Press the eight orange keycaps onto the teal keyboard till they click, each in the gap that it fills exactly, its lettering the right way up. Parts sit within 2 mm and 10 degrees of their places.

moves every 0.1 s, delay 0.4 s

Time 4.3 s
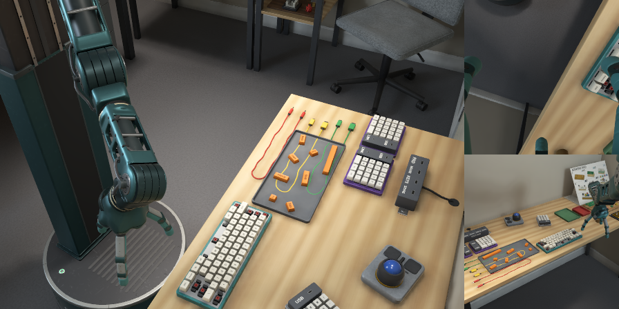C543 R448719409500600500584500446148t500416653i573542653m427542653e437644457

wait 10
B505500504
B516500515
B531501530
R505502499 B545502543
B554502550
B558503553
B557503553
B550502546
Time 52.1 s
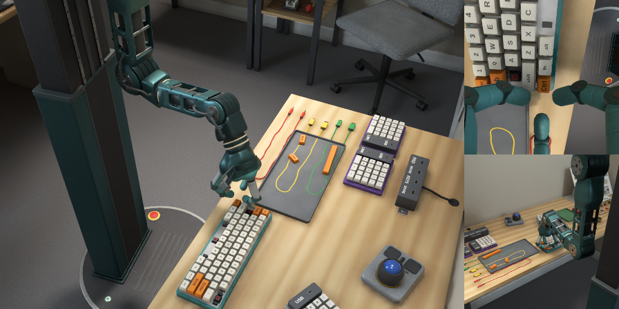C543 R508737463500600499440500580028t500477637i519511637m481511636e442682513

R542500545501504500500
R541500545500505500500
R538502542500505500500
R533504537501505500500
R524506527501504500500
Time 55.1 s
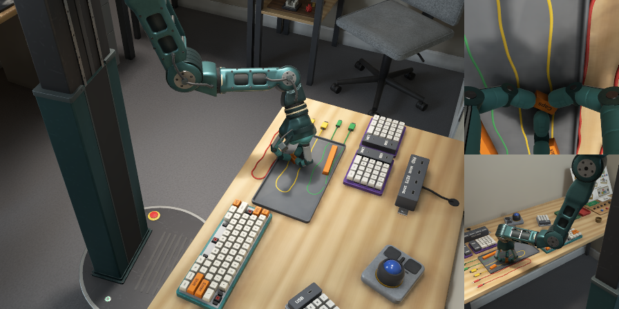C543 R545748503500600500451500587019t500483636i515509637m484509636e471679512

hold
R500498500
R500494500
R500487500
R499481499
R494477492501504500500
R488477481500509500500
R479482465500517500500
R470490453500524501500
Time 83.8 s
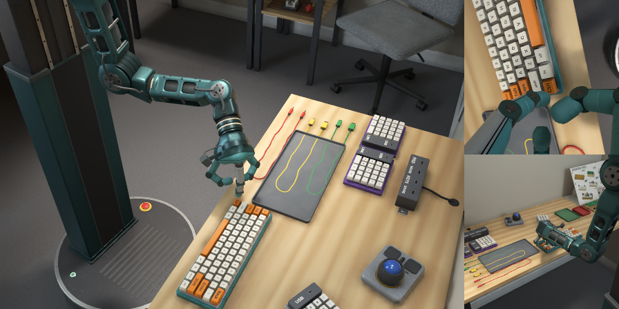C543 R505733459510593465474537589010t500501652i517510613m483510613e431681513

R500514500
R500519501
R499520502
R499517502t500500501
R499504501t500501502
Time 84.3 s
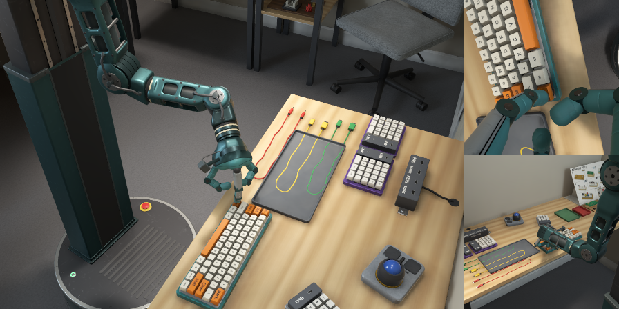C543 R504738458512592463474539588010t500500651i517510613m483510613e431681514

R501491500
R510488493
R518490487
R518498488
R514505491t500499500
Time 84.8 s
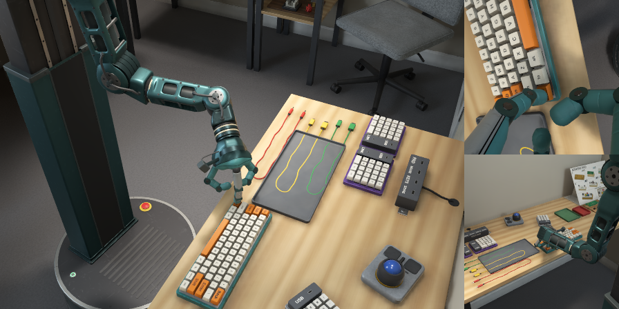C543 R504737458511593464474538589010t500500653i517510613m483510613e430682514

R509508495
R504510498
R501515500
R499520501
R498522502t500498501
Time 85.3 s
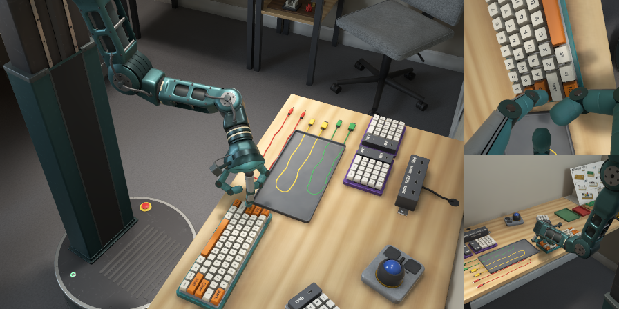C543 R512737453511593464474538589010t500500653i517510613m483510613e439680510

R499518502
R499505502
R500492501
R508491497t500500501
R514496494
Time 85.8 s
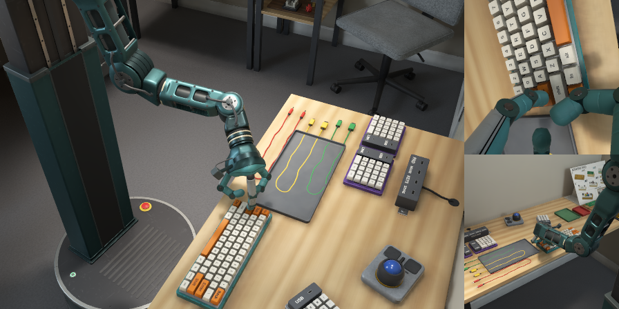C543 R512738453512592462474540588010t500500651i517510613m483510613e441679510

R510504497t500501500
R504508499
R502515500
R501521500
R498521502
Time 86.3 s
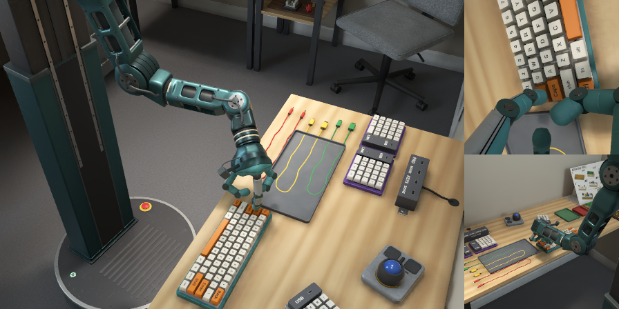C543 R516737452511593464474538589010t500499653i517510613m483510613e444678509

R498518503t500498502
R498505502
R500492501
R508491498
R516496496
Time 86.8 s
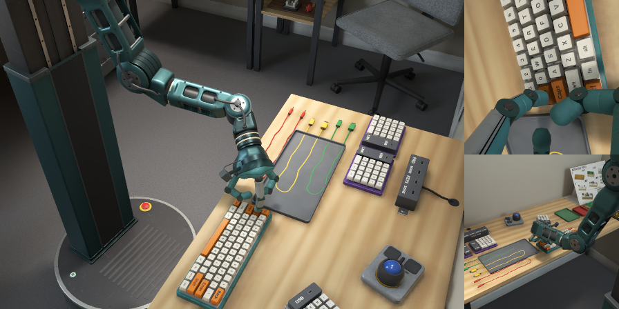C543 R517738451513592462475540588010t500500652i517510613m483510613e446678508

R511504498
R504508500
R501515501
R500521501
R498522501
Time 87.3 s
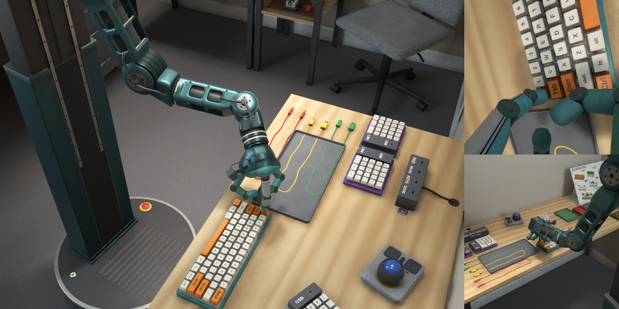C543 R521737451511593464474538589010t500500653i517510613m483510613e449677507

R497519502
R497505502t500502500
R497492501
R498490499
R499492499
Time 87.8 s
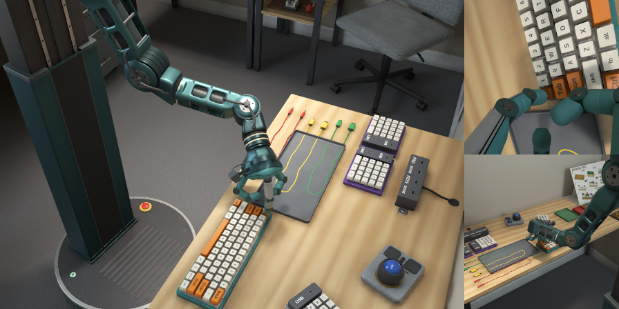C543 R522738450513592462475540588011t500498653i517510613m483510613e451675507

hold
R498498501
Rt500499500
hold
hold
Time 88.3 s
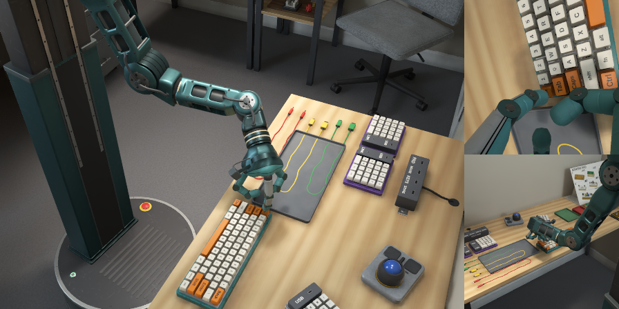C543 R521735451511593464474538589010t500501653i517510613m483510613e449677507

hold
R486498492
R472497482
R461499476
R456500473
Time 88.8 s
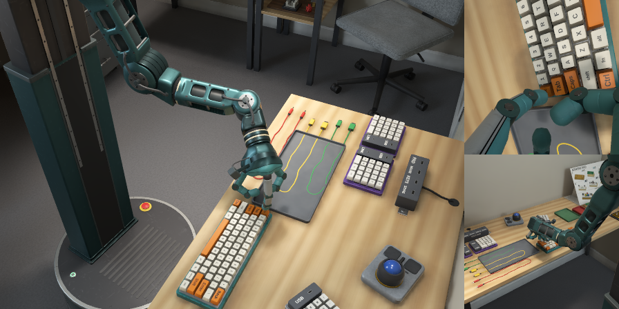C543 R521735451511593464474538589010t500500653i517510613m483510613e449677507

R454501471
R456502473
R466504479
R477507486
R488508493
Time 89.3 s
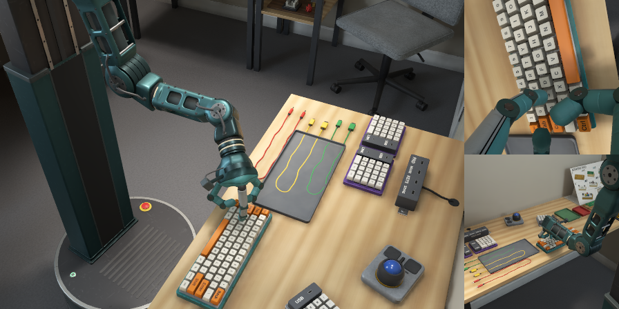C543 R502734438511593464474537589010t500500653i517510613m483510613e434681508

R496510498
R500515500
R500521501
R500522502
R500518503t500499502
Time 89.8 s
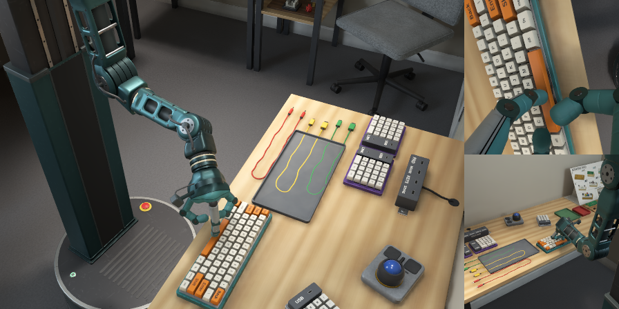C543 R491738432511593464474538589010t500500652i517510613m483510613e429681509

R500505503
R499491499t500499503
R494488480t500499502
R488489460500501500500t500500501
R482495446t500500499
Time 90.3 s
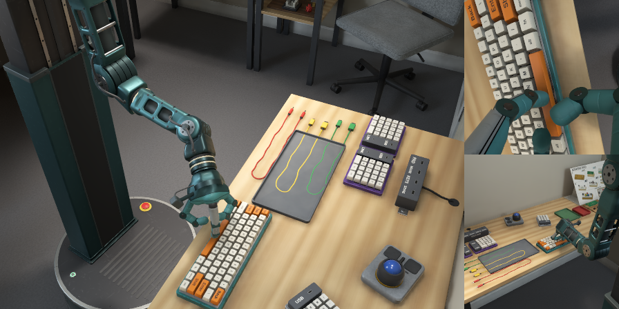C543 R491738432512592463474539588010t500500652i517510613m483510613e429681509

R480499441
R483503448
R489507463500499500500
R495508481
R498510495
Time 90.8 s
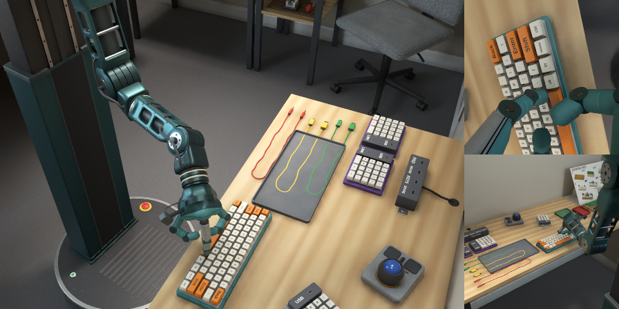C543 R484734411511593464475538589010t500500653i517510613m483510613e433679499

R499516501
R499523502
R499524503t500498502
R498520504t500499502
R498505505t500498503
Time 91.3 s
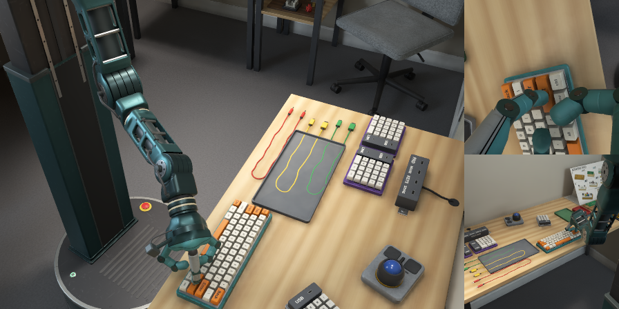C543 R482738400512592463474539588011t500502651i517510613m483510613e436677491

R499492504t500497503
R506491496t500498502
R512496490t500499501
R510504493t500501500
R504509498t500501499
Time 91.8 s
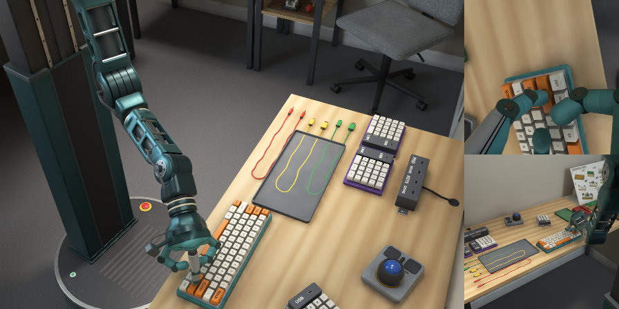C543 R481737401511593464474538589010t500500653i517510613m483510613e435677492

R501516500
R500523501
R499524503
R498520505t500498502
R498505505t500497503
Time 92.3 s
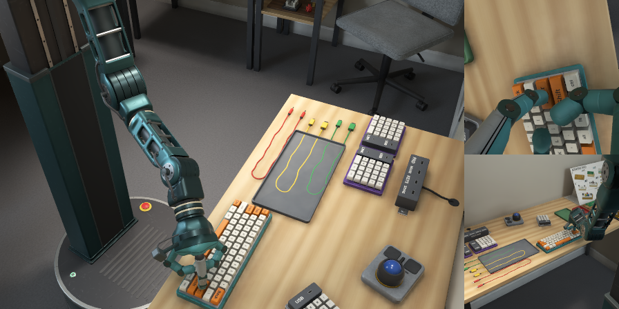C543 R485738397512592463474539588011t500502651i517510613m483510613e439674487

R498491505
R499489502t500498502
R500491501t500500501
hold
Rt500501499
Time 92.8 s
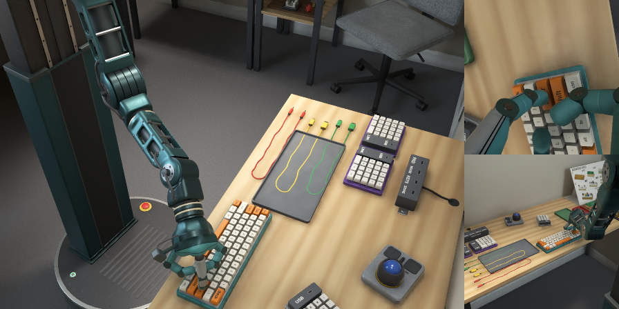C543 R485737398511593464474538589010t500500652i517510613m483510613e438675488

hold
hold
R501501498
hold
R500500500
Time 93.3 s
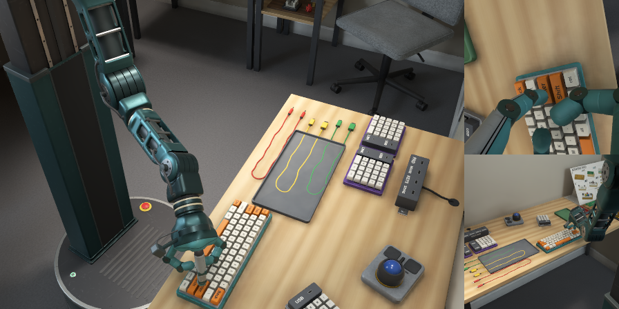C543 R485735398511593464474538589010t500500652i517510613m483510613e438675488

hold
hold
hold
R511499494
R520498488
